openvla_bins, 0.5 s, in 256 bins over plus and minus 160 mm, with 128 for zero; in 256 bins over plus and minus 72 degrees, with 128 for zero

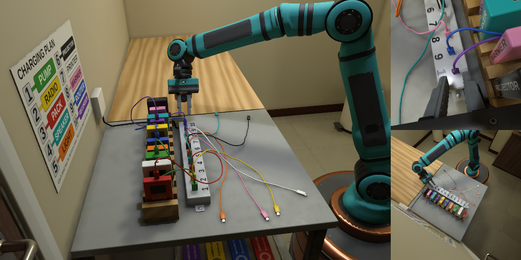R -39 -65 1101, 5 100 -7, -100 5 -7, 22. Base. Camera 1399, -4 -85 -53

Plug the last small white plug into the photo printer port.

129 54 82 128 118 127 51 128 128 128
